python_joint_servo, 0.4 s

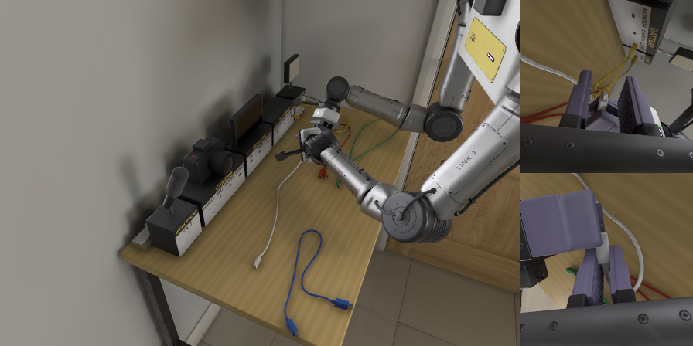R joints -3 -8 9 109 31 -91 -21, 420 -146 859, 30 58 -76, 34 -81 -48, 11. L joints 24 11 -60 86 46 -30 68, 458 -122 864, 34 -81 -48, 18 -44 88, 30. Torso joints 532. Base. Camera 413 824 1493, 15 -77 -62, -98 -17 -2
right.servo_j([-0.052, -0.142, 0.154, 1.905, 0.537, -1.593, -0.365])
right.gripper.move(0.011)
left.servo_j([0.424, 0.198, -1.043, 1.507, 0.797, -0.527, 1.184])
left.gripper.move(0.030)
torso.move(0.532)
base.move(0.000, 0.000, 0.000)

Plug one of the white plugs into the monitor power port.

right.servo_j([-0.051, -0.142, 0.154, 1.904, 0.537, -1.593, -0.365])
right.gripper.move(0.000)
left.servo_j([0.395, 0.283, -0.996, 1.632, 0.787, -0.622, 1.249])
